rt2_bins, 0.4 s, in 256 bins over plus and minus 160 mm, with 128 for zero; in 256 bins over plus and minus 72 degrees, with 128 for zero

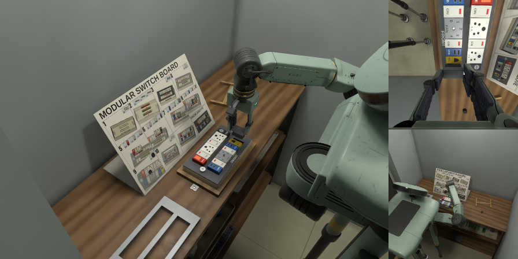R 501 -162 928, 0 -8 -100, 100 0 0, 44. Base. Camera 235 497 1566, 41 -60 -69, -82 -57 1

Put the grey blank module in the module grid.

0 128 123 118 128 128 128 185 128 128 128
